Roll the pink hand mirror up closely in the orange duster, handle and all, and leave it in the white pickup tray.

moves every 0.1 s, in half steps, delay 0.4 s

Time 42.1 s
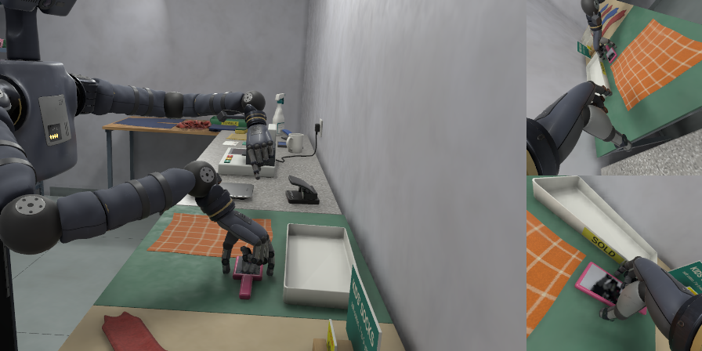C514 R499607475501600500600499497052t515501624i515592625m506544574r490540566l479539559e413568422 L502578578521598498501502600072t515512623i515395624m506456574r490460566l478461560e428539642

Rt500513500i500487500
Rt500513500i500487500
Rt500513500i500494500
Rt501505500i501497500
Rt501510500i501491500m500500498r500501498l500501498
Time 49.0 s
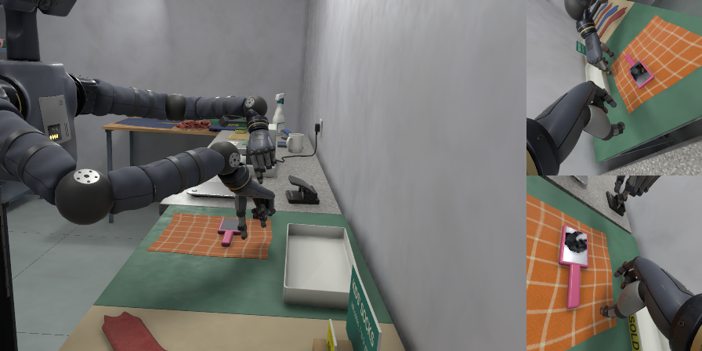C514 R502598514516599497549495587045t515505625i515588626m506544574r490541566l479539559e429560437 L504582573521598498501502600020t515478624i515429625m506456574r490460566l479461560e430541639

R511500484499476498500 L513532462e516516465
R504500493 L507516481e507508483
R501498498498496499500 L502504494e501502496
Le500500500
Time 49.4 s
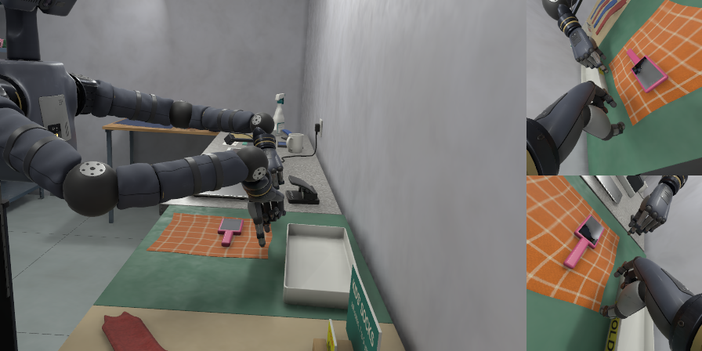C514 R507598505520598501510497599045t515505625i515588626m506544574r490541566l479539559e431557439 L509594560520598498501502600020t515478624i515429625m506456574r490460566l479461560e437545629

hold
hold
hold
hold
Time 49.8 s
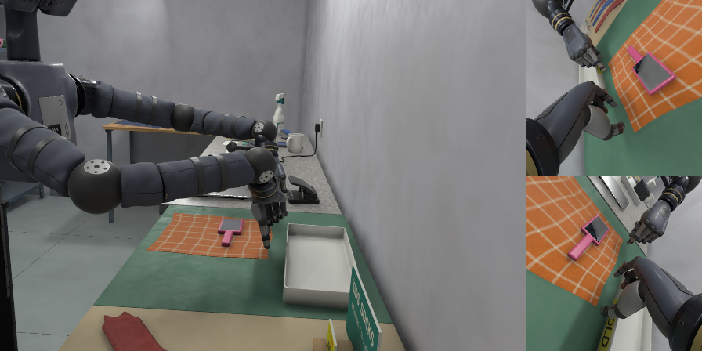C514 R508598504521598502503497600045t515505625i515588626m506544574r490541566l479539559e432556441 L511597556521598498501502600020t515478624i515429625m506456574r490460566l479461560e439547624

R500506500t499506500i500492500 L500506500
R500512500t499509500i500489500 L499512502
R500516500t500509500i500489500 L500516500
R500516500t500509500i500490500 L500516500
R499516502t500509500i500494500 L500516500
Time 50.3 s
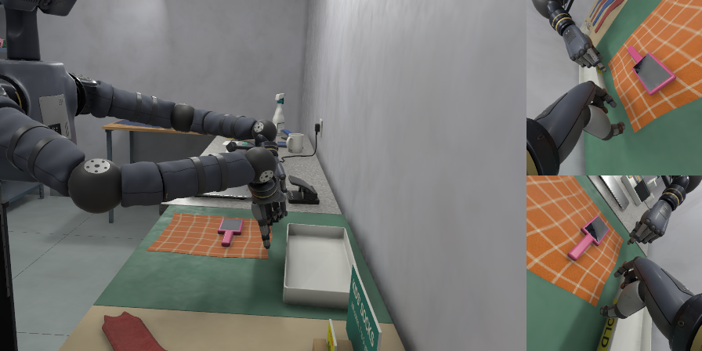C514 R508599504521598502503497600045t515505625i515588626m506544574r490541566l479539559e432556442 L511597556521598498501502600020t515478624i515429625m506456574r490460566l479461560e439547624

R499516502t500499499 L499514502
R499516502t501505499i501491499m500500499r500500499l500500499 L499514502
R500514500t500500499i500498500m500500501r500499500l500499500 L499516502
R500514500t500507499i500494499m500500499r500500499 L500516500
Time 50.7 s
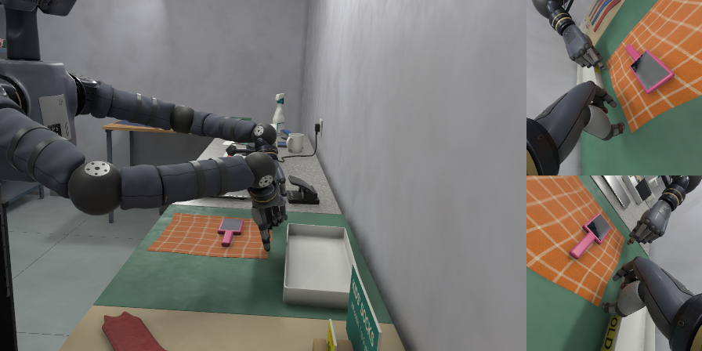C514 R509601504521598502503497600030t515515625i515576626m506544574r490541566l479539559e432557442 L511600556521598498501502600020t515478624i515429625m506456574r490460566l479461560e439549624

R500514500t500502500i500503500m500500501r500500501l500500501 L500514500
R499516502i500503500 L500514500
R498516499 L500514500
R498516499t500500501 L500510500
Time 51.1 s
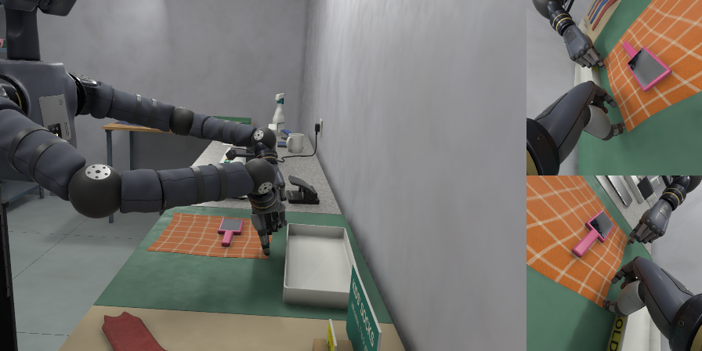C514 R508605505521598502503498600021t515520624i516568625m506544574r490540566l479539559e432559443 L511603556521598497501502600020t515478624i515429625m506456574r490460566l479461560e438550624

Rt501500501 L502506501
Rt502502500i500497499m500500499r500500499l500500499 Lt501500500
Rt502506499i500493499m500500497r500500497l500500497
Rt502507499l501500497 Lt501496500i500503500
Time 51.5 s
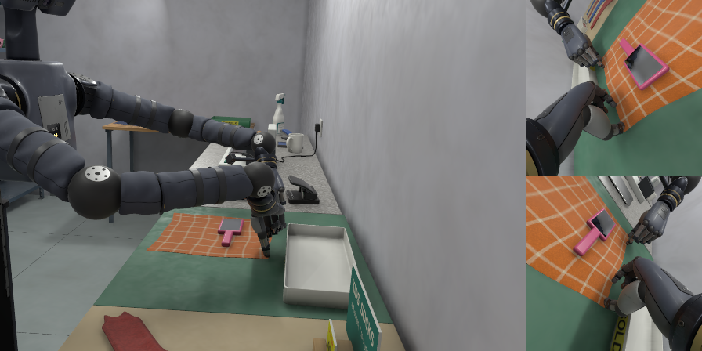C514 R508606505521598502503498600021t514522624i516571625m506544574r490540566l479539560e432559443 L511606556521598497501502600020t515478624i515429625m506456574r490460566l479461560e438552623

R501516502t502510499i501492499m500500497r500500497 L503504497t501490500i501510500
R500516506t502511498i501493498m500500497r500500497l501501497 L502504494t501496500i501503500r500500499l500500499
R502516507i501493499m500500497 L502504494t501491498i501507498m500500497r500500497l500500497
R500514506t503509499i500495499m500500497r500500497 L502504494t501488497i501510497l501500497
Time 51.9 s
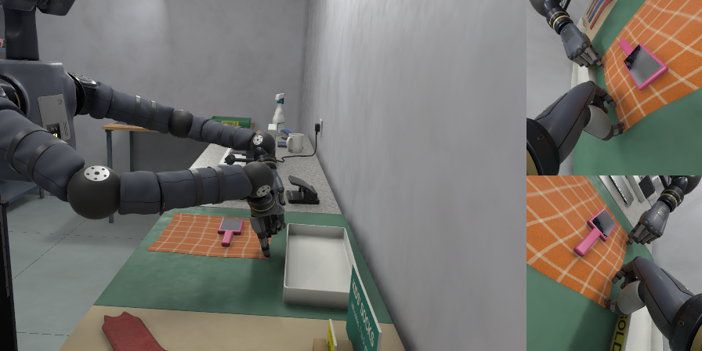C514 R508606505521598501503498600019t514522624i516569625m506544573r490540566l478539559e432559443 L510606556521598498501502600020t514478624i515429625m506456574r490460566l479461560e438552623

R500514508m500500497r500500497l500500498 L502504492m500500497r500500497
R500512508t502505500i500497500m500500497l500500498 L502502492m500500497r500500497l501499497
R500514508t502505500i500497500m500500497r500501497l500501498 L502502494t500499500i500501500m500500497
R500514508t502505499i500497499m500500497l500501498 L503502497t500503501i499497501m500500497r500500497
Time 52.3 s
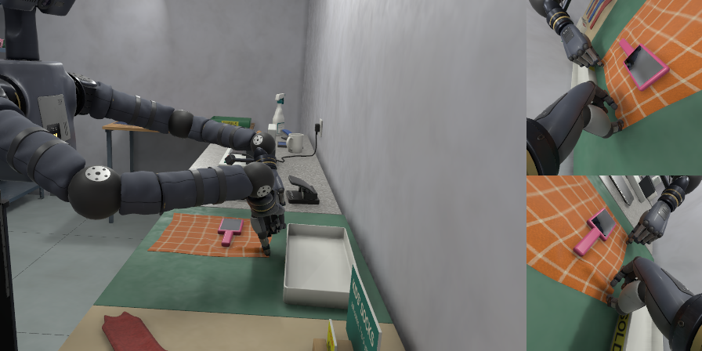C514 R509607505521598501503498600007t513530622i517560623m506544569r490540562l479540555e432560444 L510606556521598498501502600012t515473624i516435625m506456573r490460565l478461559e438552623

Rt502506499i500496499m500501498r500501498 Lt500504502i499496502m500500497r500500497l500500498
Rt503506499m500501498r500501498l500501499 L502500499t500503501r500499498l500499498
Rm500501499l500501499 Li500499501
Ri500498500r500501499 Lt500499500i500501500
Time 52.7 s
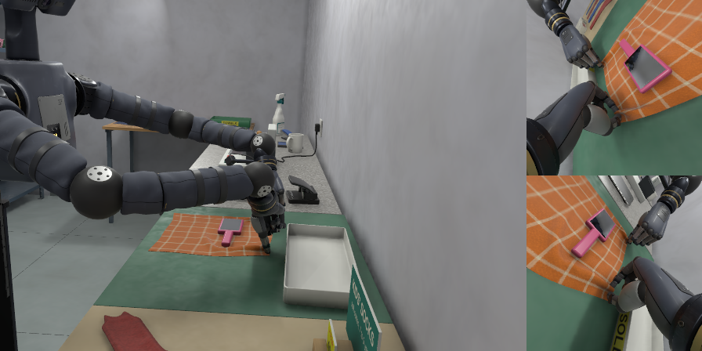C514 R509607507521598502503498600001t513534622i517556623m506544566r490540559l479540553e432560445 L510607554521598498501502600000t516462622i517444622m506456569r490460561l479460555e439552622

Rt503504500r499501499 Ll500500501
Li500501500m500500501
L502504501
Rt502502500i500500501 L504504501
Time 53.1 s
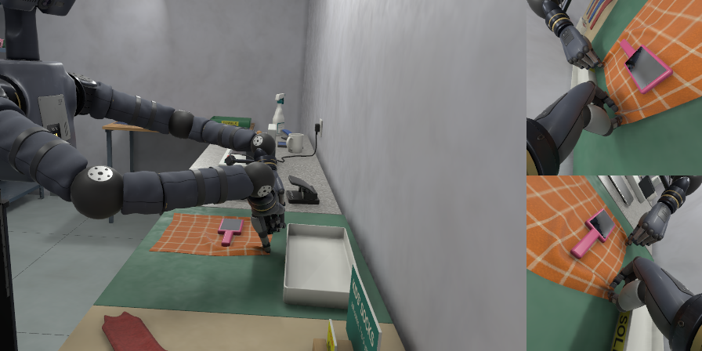C514 R509607507521598502503498600000t513537622i517554622m506544563r490542556l478542551e432560445 L510606554521598498501502600001t515465623i516440624m506456566r490459559l479459553e439552622

Rt502500501i499501501m500500501r500500501l501499501 Lr499500501
Rt502499501i499502501m500500502r500500502l501499502 Li500501500
Rt502498501i499503501m500499504r500499503l501499503
Ri499503501m500499505r500499504l501499503
R499514502t502502500i500499500l500499503 L502504499t500498500i500503499
R499514504t503506499i501495499m500500501r500500501l500500501 L503504497t500496499i500505498m500499499r500499498l500500499
Rt503507498i501494498m500501498r500501498l500501498 L504504495t501495499i501506499m500499498l500500498
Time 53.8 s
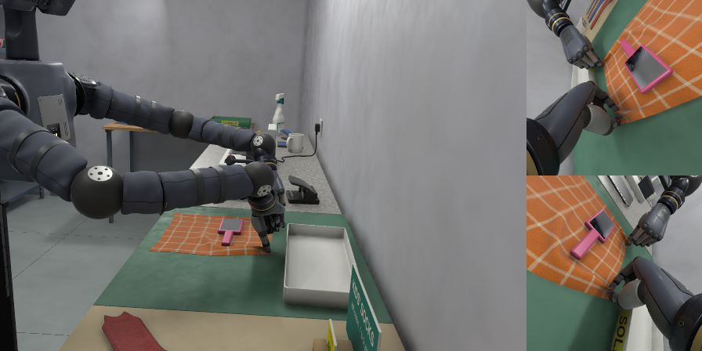C514 R509607507521598502503497600000t513538623i517554624m506545564r490542557l478541552e432560445 L511606554521598498501502600000t516463623i516441624m506456567r490459560l478459554e439552622

Rt503508498i501494498m500500497 L503504497t501494498i501505498m500500497r500499497l500499498
Rt503508498i501494498m500500497r500501497 Li501505499m500500497l500499498
R499514502m500500497r500501497l500500498 Lt501493498r500499498
Lm500499499
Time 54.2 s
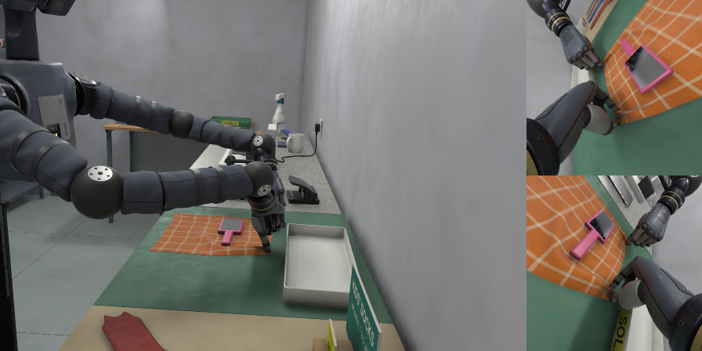C514 R509607508521598502503497600000t513538623i517553624m507544568r490541560l478540555e432560445 L511607554521598498501502600000t515462623i516444624m506456567r490459560l478459554e439552621

Rt503509498m500501498
Ri501494498 Li501505498
R496504501 L498492501
R489484501t503509497 L491472502e497480518
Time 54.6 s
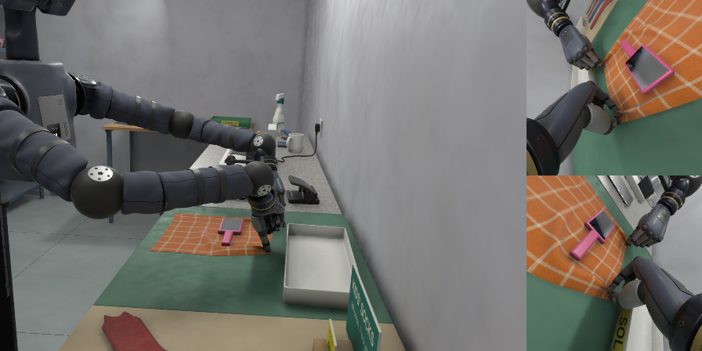C514 R509607508521598502503497600000t513538623i517552624m507544565r490543557l478541552e432560445 L511607553521598498501502600000t516461623i517446624m506456563r490458557l478458552e439552621

R479460500i501492497 L481450503498500499500t500495499i500504499e493470531
R465440500t503507498i501494498 L463436504t500498500i500501500
R448442500t502504499i500497499e483480451 L446442506t500499500i499500500m500501501r500500501l501501501
R437454501t502503500i500499500m500500502r500500501l501500501 L436454507m500501502r500501502l501501502
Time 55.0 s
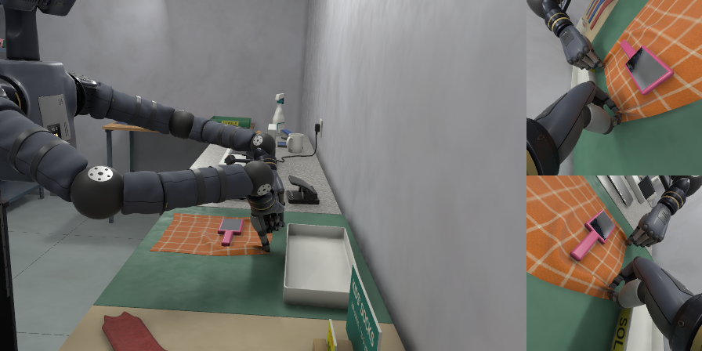C514 R508606508521598502503498600000t513539624i517553624m507545563r490543556l478541551e432560445 L510605553521598498501502600000t516461623i517446624m506455563r490457556l478458551e439552621

R431476501t502503499m500499503r500499502l501500502 L429476507t500498500i500502500m500501503
R426494504t502505499i500497499 L426494506i500501500
R430516505t502506498i501494498m500500501 L428516505r500500501
R441536504t502503499i501497499 L438538505i500502499
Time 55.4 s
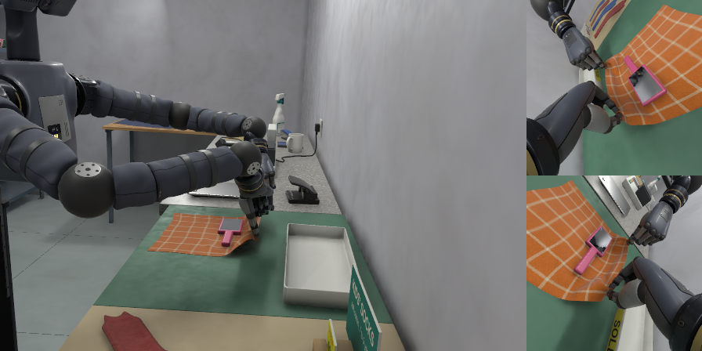C514 R499595508521598502503498600000t513538624i517553624m507545563r490543556l478541551e430557437 L502594554521598497501503600000t516461623i516445624m506455564r490457557l478459552e436546630

R456548502 L453548503t500498499e480510519
R473546501m500500501r500500501 L470546502
R485532500i500497499l500499501 L485532500
R494514500 L494516500m500500501
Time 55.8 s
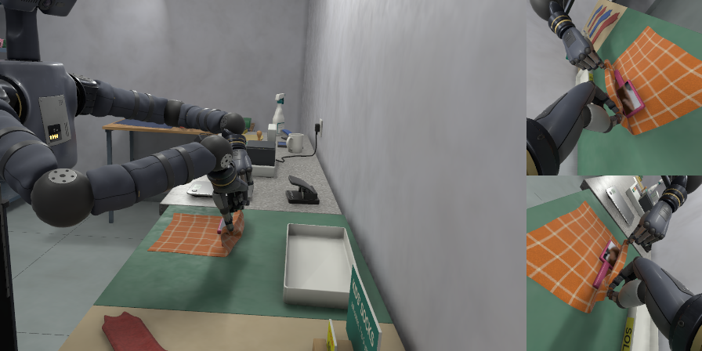C514 R485595508521598502503498600000t514539624i516553625m507544565r490542558l478541553e424558428 L486594555521598497501503600000t515461624i516445625m507456566r490458559l478459553e429545640

hold
hold
hold
hold
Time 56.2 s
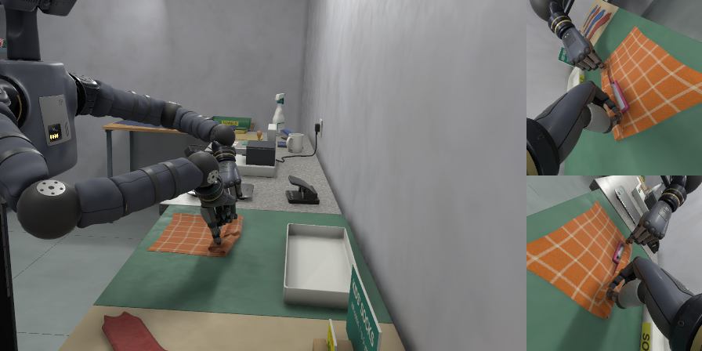C514 R479603509521598502503497600000t514538624i517553625m507544566r490542559l478541554e419562425 L481602555521598497501503600000t515461623i516445624m507456566r490458559l478459553e425548643

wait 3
Rt501502500i500499500m500499501r500500501 L499498502t500499500i500501500r500500501l501501501
R499502498t501495501i499507501m500499503r500500502l501500502 Lt500507501i500494501m500500502r500500502l500500502
R497502495t501486501i499515501r500501504l500500503 L497500503t500515501i499486501m500502504r500500504l501501505
R497500495t501484500i499517500m500500503r500498506l500500503 L497500503t500517501i499484501m500502505r500500504l500501504
R499498498t500488500i499516500m500500502r500498504l500500503 L499500504r500500502l500501504
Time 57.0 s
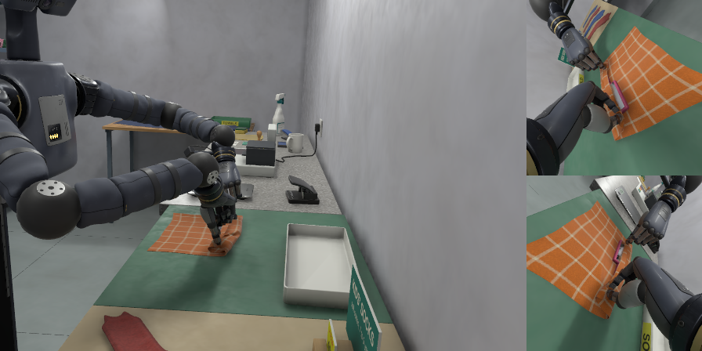C514 R479603509521598502503497600000t514538624i517553625m507544566r490542559l478540554e419562425 L481602555521598497501503600000t515461623i516445624m507456567r490458559l478459553e425548643

R497496497m500500502r500498503 L496496505m500500502r500500502
R491482493i500503500m499500504 L491482510m500499502
R482468491i500499500 L482468514m500498502
R458464492501502504500l500499501 L461466514501498504500m500499501r500501501
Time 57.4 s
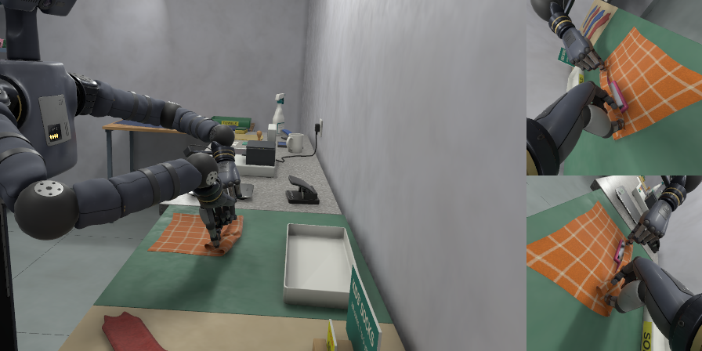C514 R479604508521598502503497600015t515525625i516568625m507544570r490541564l478540557e418562424 L480602556521598497501503600015t515475625i515431626m507458571r490458563l479460558e425548643

R434474498502506509500m500500501 L439474512499496510500m500499501
R413488505503508513500e470490467 L417488508500492515500r500501501
R400502509501510517500l501500501 L403502506499490518500r500501501
R397506511501510519500 L398508507499490518500
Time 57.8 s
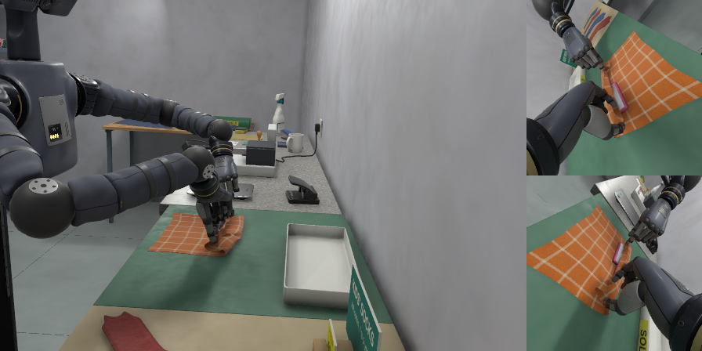C514 R476599506520598502503497600021t515522625i515573625m506543573r490540566l478540558e417560422 L477598558521598497501503600021t515479625i515428626m507457574r490458564l478461559e423546646

R401508512503510519500 L403508506499492518500e463490529
R423506509502508515500 L422504503500494516500
R446504506501504511500 L448502502501494511500
R472504503500502506500 L475504501
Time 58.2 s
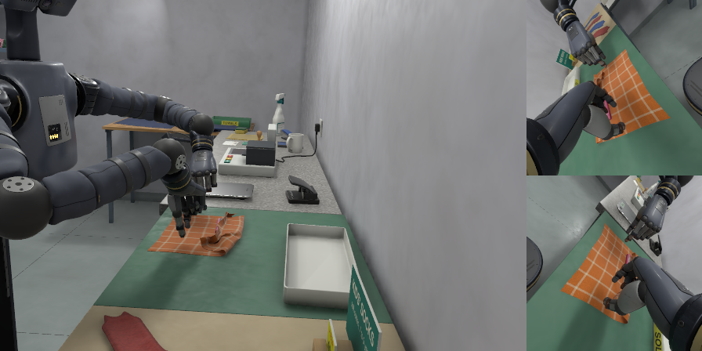C514 R457597507511599502510497599021t515522625i515573625m506543574r490540566l479539560e412559416 L459596560510599497495503600021t515479625i515428626m507456574r490460566l478461559e416544652

hold
hold
hold
R502512501 L500512500
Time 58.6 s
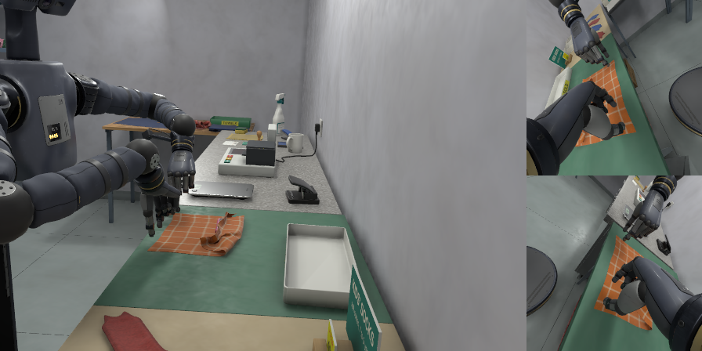C514 R441598508501600503515497599021t515522625i515573625m506543574r490540566l479539560e406559412 L444597560501600497489503599021t515479625i515428626m507456574r490460566l478461559e409542657

R502524499 L500526500
R501532498 L498532499
R501534498500498500500 L501532498
R500532500 L501532498500498500500
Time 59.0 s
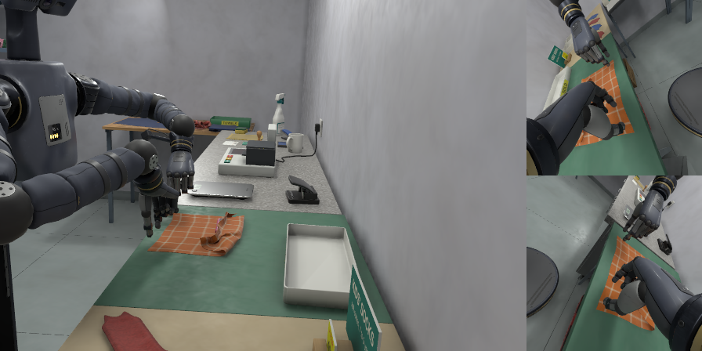C514 R441599508501600503515497599021t515522625i515573625m506543574r490540566l479539560e406560412 L444597560501600497489503599021t515479625i515428626m507456574r490460566l478461559e409543657

R500528500 L498528499
R500518500 L498516499
hold
Rt500503500i500497500l500500499
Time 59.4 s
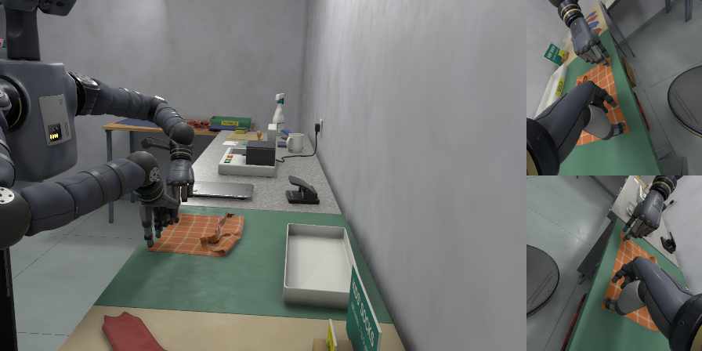C514 R441605508500600503514497599021t515522625i515573625m506543574r490540566l479539560e404562412 L444604560501600498489502599021t515479625i515428626m507456574r490460566l478461559e409545656

Rt501508499i501493499m500500498r500501498l500500497
Rt501510498i501490498m500500497r500500497 Lt501495500i500505500
R501516502t501512498i501491498m500500497r500500497 L502506499t501492500i500509500
R503516505t501512498i500493499m500500497r500500497l501501497 L504506495t501494499i500505499m500500499
